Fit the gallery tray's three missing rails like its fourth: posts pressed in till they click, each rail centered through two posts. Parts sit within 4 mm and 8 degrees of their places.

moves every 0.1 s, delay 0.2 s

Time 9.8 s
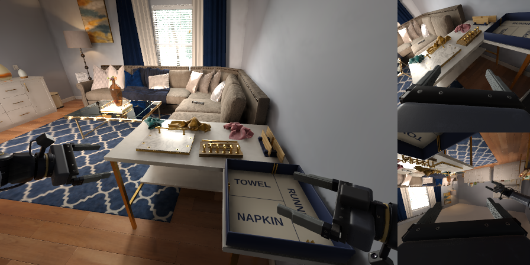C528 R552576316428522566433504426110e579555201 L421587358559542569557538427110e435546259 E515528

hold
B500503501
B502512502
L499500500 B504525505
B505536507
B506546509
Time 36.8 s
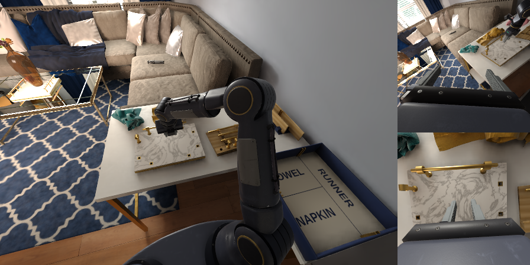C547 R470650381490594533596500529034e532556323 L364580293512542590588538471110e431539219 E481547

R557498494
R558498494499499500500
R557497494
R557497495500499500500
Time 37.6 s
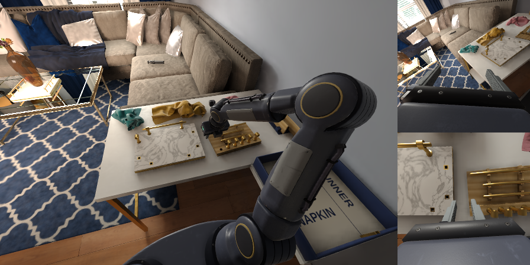C547 R519648376489594532595500532034e562547306 L364580293512542590588538471110e430539219 E481547

R534504496
R518505498
R507504499
hold
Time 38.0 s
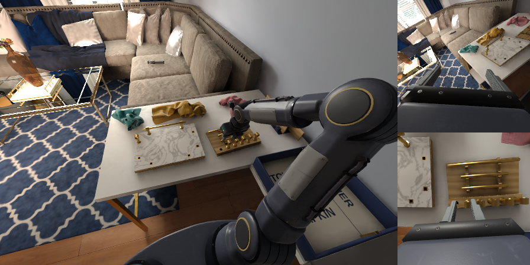C547 R538649375489594531594501533034e569546299 L364580294511542590588538471110e430539219 E481547

hold
hold
hold
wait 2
R500500499
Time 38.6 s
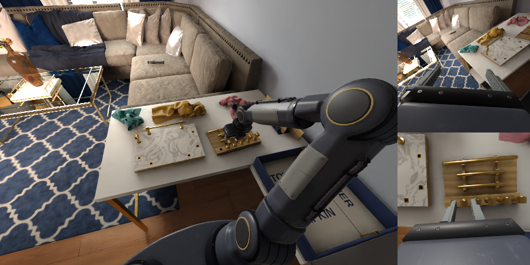C547 R539650374489594531594500533034e569546299 L364580294511542590588538471110e430539219 E481547

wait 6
R500504499
R500509499
R501515499
R501519499
R500516499
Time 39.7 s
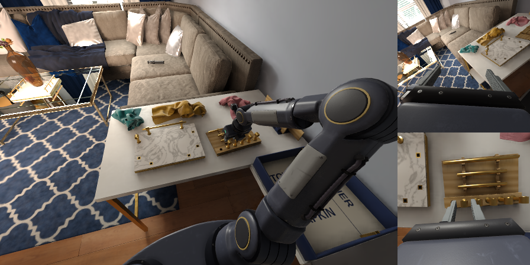C547 R539652374489594531594500533034e569547300 L364580294511542590588538471110e430539219 E481547

R500511499
R500505499
hold
hold
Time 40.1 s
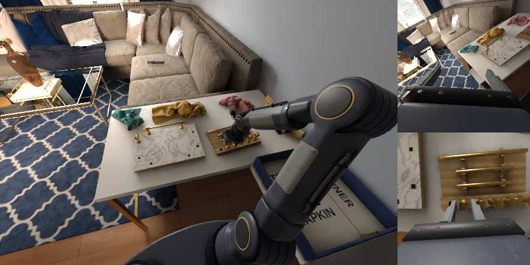C547 R539659374489594531594500533034e568549305 L364580294511542590588538471110e430539219 E481547

R501499499500499500466
hold
hold
R500499500
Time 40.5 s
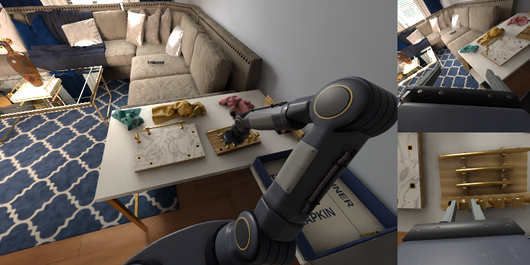C547 R539659374489595531594500534034e568549305 L364580294511542590588538471110e430539219 E481547

hold
hold
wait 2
R501493499
R499486499
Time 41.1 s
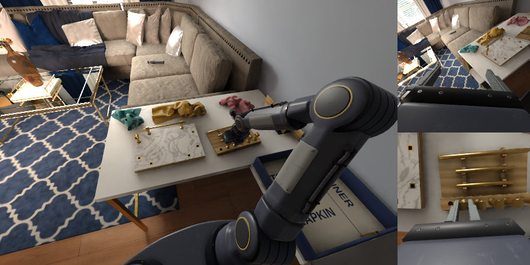C547 R539659374489595531594500534020e568549305 L364580294511542590588538471110e430539219 E481547

R490482498
R478481496501501500500
R462486494
R451494492500501500500e486500510
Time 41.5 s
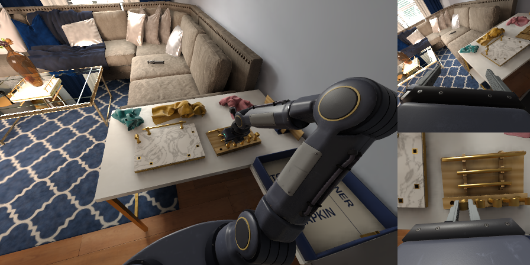C547 R538655374489595530594500534020e568548302 L364580294511542590588538471110e430539219 E481547

R444499491
R444500491500502500500
R444500491
R444500491500501501500
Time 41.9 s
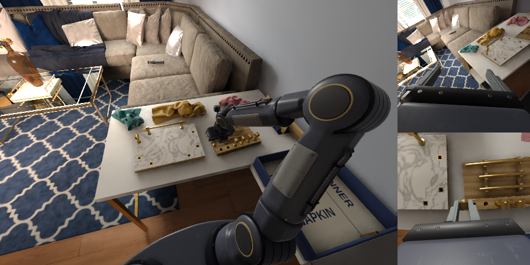C547 R518652371490594531595500533020e562547305 L364581294511542590588538471110e430539219 E481547

R444500491500501501500
R444500490
R445499490500501500500
R445499491500502501500
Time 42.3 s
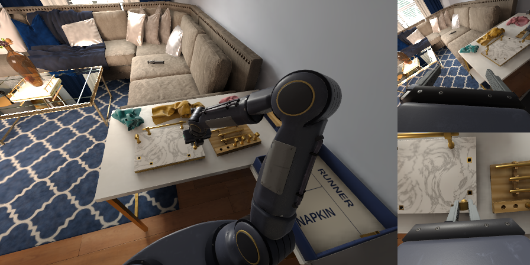C547 R494652368490594531595500530020e549548312 L364581294511542590588538471110e430539219 E481547

R445500492
R444500491500501500500e461513510
R444500491500501500500
R444499491
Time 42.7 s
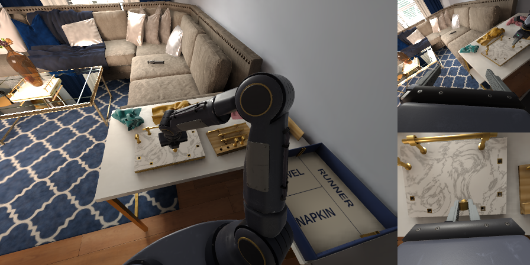C547 R470652364491594531596500528020e532551317 L364581293511542590588538471110e431539219 E481547

R445499491500501501500
R446500491
R452502492501501501500
R463503494501501500500
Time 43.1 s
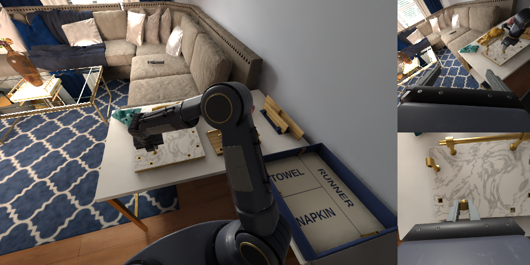C547 R446652361491595531596500527020e515558319 L364581293511542590588538471110e431539219 E481547

R478504497
R491504499
R499502500500500501500
R501500499
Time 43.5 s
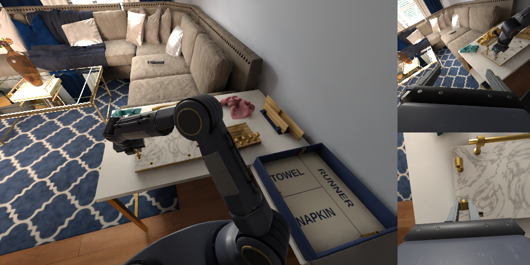C547 R429654358492595532597499525020e502565318 L364581293511542590588538471110e431539219 E481547

hold
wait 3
R502499500
hold
hold
